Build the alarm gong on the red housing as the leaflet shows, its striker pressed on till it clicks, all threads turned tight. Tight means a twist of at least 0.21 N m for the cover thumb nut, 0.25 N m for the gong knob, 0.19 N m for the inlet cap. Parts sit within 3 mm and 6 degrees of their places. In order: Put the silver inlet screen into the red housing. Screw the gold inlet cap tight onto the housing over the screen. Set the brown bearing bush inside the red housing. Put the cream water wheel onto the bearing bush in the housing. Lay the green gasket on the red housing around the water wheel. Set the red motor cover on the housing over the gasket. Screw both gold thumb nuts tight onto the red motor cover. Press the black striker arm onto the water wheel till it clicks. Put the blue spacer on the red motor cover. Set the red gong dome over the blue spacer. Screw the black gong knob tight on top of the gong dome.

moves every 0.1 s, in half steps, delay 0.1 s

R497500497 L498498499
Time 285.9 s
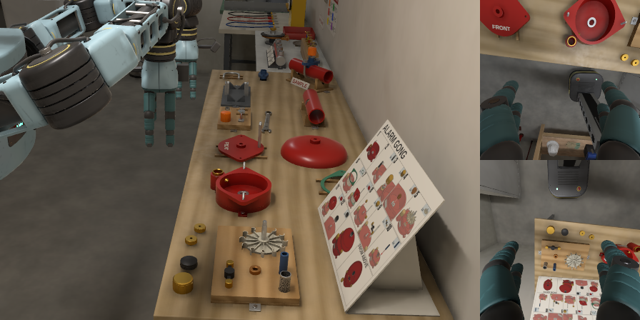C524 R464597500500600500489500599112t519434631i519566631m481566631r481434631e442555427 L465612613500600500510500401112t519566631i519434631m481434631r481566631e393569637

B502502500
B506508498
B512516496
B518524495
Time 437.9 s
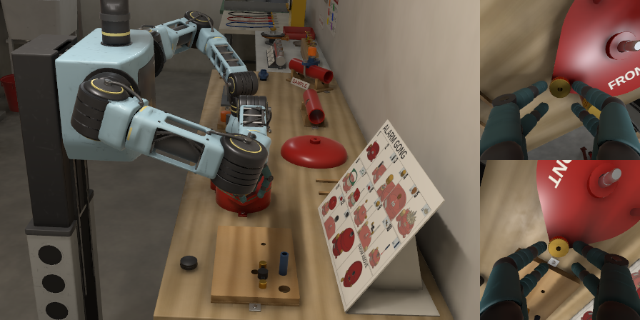C524 R509663562500600500578500563035t518474631i519526631m481525631r481474631e501608486 L503664613500600500450500413034t519525631i519475631m481475631r481525631e466586676

R504498522500340500500 L500498473500338500500e526500488
R501498523500340500500 L505498474500338500500e529500485
R494498523500338500500 L511498476499338498500e530498483
R490500522500338500500 L515498479500338500500e528500483
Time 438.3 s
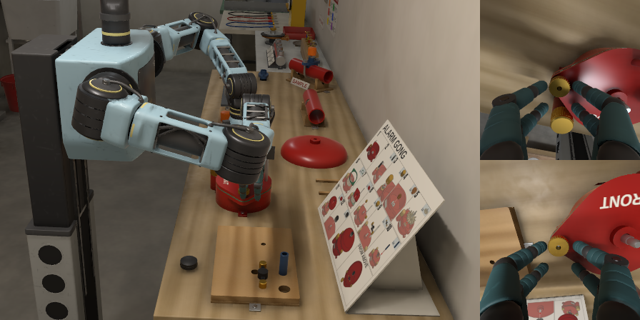C524 R511663566500600500500500600035t518474631i519526631m481525631r481474631e502605490 L503663609500600500536500407034t519525631i519475631m481475631r481525631e470586674

R485498519500338500500 L518500484500338500500e523502487
R479500515500340500500 L519500488500338500500e521500487
R476498511502340499500 L521498494499338498500
R475498506502338499500 L523498499499338498500
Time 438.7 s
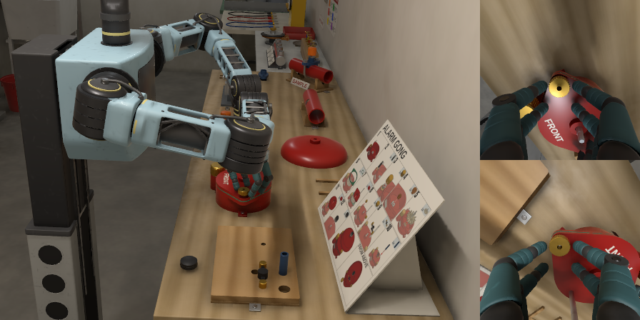C524 R509663569500600500422500562035t518474631i519526631m481525631r481474631e503602493 L506664607499600500596501470034t519525631i519475631m481475631r481525631e474586672

R473498500500338500500e503482503 L523498506500338500500
R473498494500338500500e503480497 L520500511500338500500
R474500489500340500500e503480495 L517498516500338500500
R476500484500340500500 L512498519500338500500
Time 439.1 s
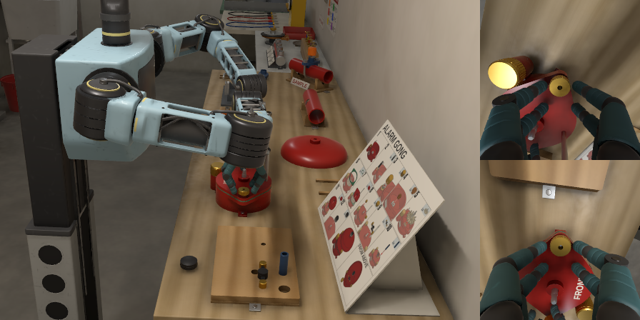C524 R505663570500600500402500478035t518474631i519526631m481525631r481474631e504599494 L510663607500600500583500556034t519525631i519475631m481475631r481525631e475587672

R480500481500340500500 L506498521500338500500
R483500480500350500500 L502500520500350500500
R491498484500394500500 L500500515500392500500
R495498489500440500500
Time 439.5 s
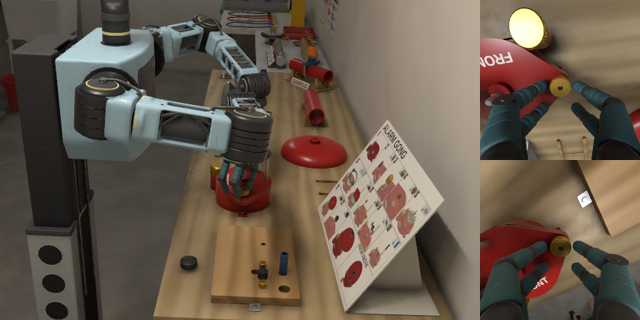C524 R502663568500600500455500411035t518474631i519526631m481525631r481474631e504597492 L511663611500600500508500600034t519525631i519475631m481475631r481525631e472588673

hold
hold
L498498499
Rm500499500r500502499 Lt500499500i500501500m500501500r500499500
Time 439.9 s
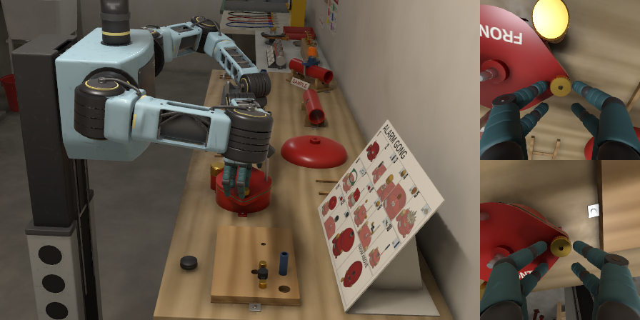C524 R502663566500600500479500402035t518474631i519526631m481525631r481474631e504596491 L512664612500600500483500598034t519525631i519475631m481475631r481525631e471589674

R497498497t500511500i500489500m500488500r500513499 Lt500488500i500512500m500512500r500488500
Rr500513500 Lt500488500
R496498495t500512500i500489500m500489500r500511500 Lt500492500i500509500m500509500r500491500
Rt500499500i500502500r500505500 Lt500493496i500511495m500509496r500491496
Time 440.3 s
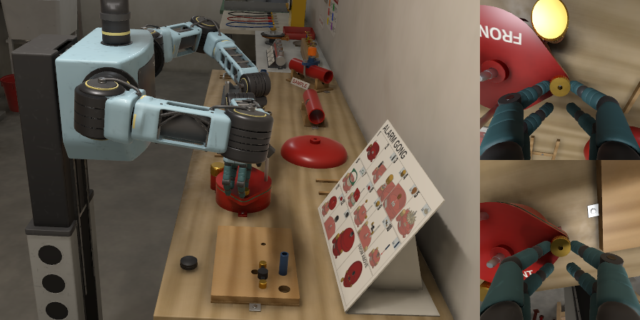C524 R502663566500600500479500402023t518481632i519521632m481516631r481485631e504596491 L511663612500600500483500599023t519519632i519480632m481484631r481516631e471589674

Rt500507497i500489496m500492496r500508496 Lt500482491i500527486m500521488r500479488
Rt500518492i500473488m500478488r500522488 Lt500473484i500539474m500532477r500468477
Rt500528485i500461477m500468477r500532477 Lt500474486i500538476m500525482r500475482
Rt500529485i500460475m500471479r500529479 Lt500471485i500540475m500525483r500475483
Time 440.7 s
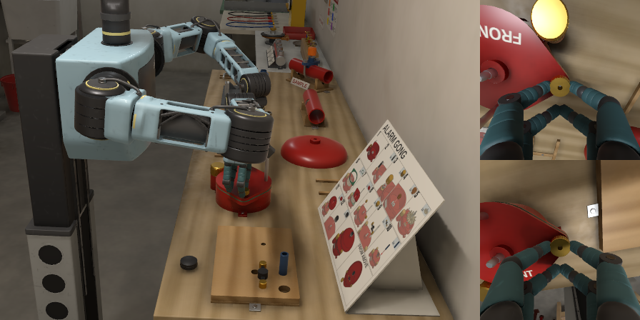C524 R502663566500600500479500402020t518482631i519519631m481506627r481495627e504596491 L512664612500600500483500599019t519518630i519482631m481495626r481505626e471589674

R501498502500532500500i500460475e501500502 L498496492502530499500t500472486m500524484e509492495
R503498510500580500500 L497494484502578499500e517490488
R508498514500624500500 L495494476502622499500e521492487
R513498515500648500500 L490496474500648500500e517494488
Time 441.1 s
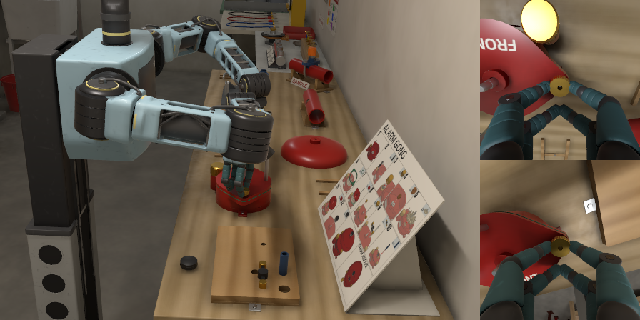C524 R502663567500600500458500409019t518483630i519518631m481505627r481495627e504596491 L512664611500600500506500600019t519517630i519482631m481495626r481505626e472588673

R516498512499656498500 L486496475500658500500e515494489
R519498509499660498500 L481496479500662500500e510494493
R522498504499660498500 L476496482502662499500e505496496
R523498499502662499500 L473496487502662499500e503494497
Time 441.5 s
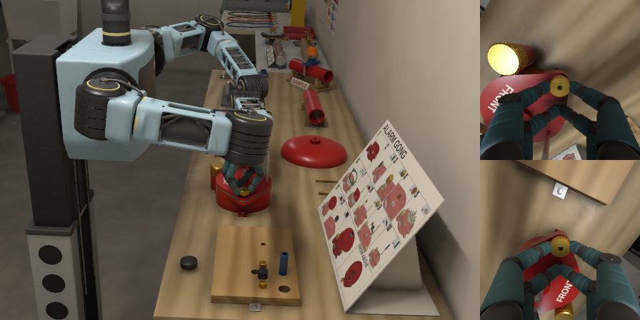C524 R505663570500600500404499473019t518483630i519518631m481505627r481495627e504598494 L510664607500600499580500561019t519517630i519482631m481495626r481505626e474587672

R521498494501662498500 L473496494502662499500
R521498487499662498500 L473496500502662501500
R518498484500660500500 L473496506500662500500
R515498479500660500500 L476496511500662500500
